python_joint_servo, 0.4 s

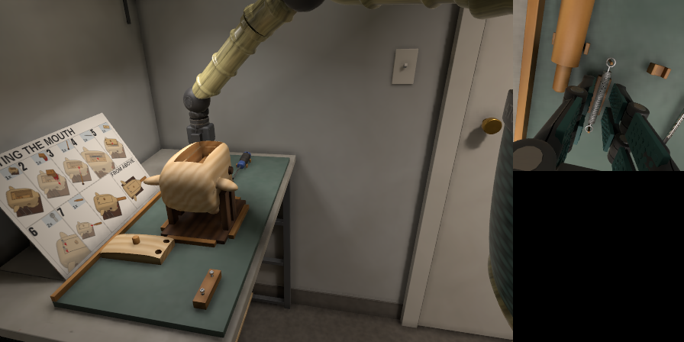R joints 99 30 15 53 -27 -49 71, 894 -556 869, -1 0 -100, -99 -17 1, 20. Torso joints 814. Base. Camera 293 341 1329, 37 -83 -42, -92 -39 -4
arm.servo_j([1.725, 0.532, 0.270, 0.926, -0.470, -0.853, 1.241])
arm.gripper.move(0.020)
torso.move(0.814)
base.move(0.000, 0.000, 0.000)

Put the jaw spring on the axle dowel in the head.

arm.servo_j([1.711, 0.531, 0.273, 0.915, -0.465, -0.851, 1.236])
